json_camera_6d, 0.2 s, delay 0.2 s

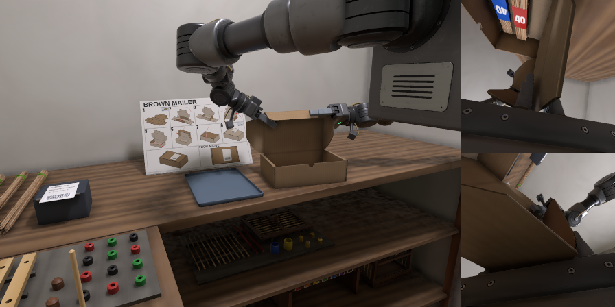R 276 -124 1036, -99 6 -10, 7 -34 -94, 72. L 145 -105 1036, 83 49 28, -17 -25 95, 16. Base. Camera 362, -4 -96 -26
{"right": {"position": [0.276, -0.124, 1.036], "rotation": [0.091, 0.937, -0.338, 0.072, -0.345, -0.936], "gripper": 0.072}, "left": {"position": [0.145, -0.105, 1.036], "rotation": [-0.533, 0.837, 0.124, -0.175, -0.252, 0.952], "gripper": 0.016}, "base": [0.000, 0.000, 0.000]}

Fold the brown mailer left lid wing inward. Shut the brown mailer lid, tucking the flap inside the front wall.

{"right": {"position": [0.275, -0.122, 1.037], "rotation": [0.094, 0.938, -0.335, 0.067, -0.341, -0.937], "gripper": 0.071}, "left": {"position": [0.094, -0.088, 1.031], "rotation": [-0.533, 0.837, 0.125, -0.174, -0.253, 0.952], "gripper": 0.016}, "base": [0.000, 0.000, 0.000]}
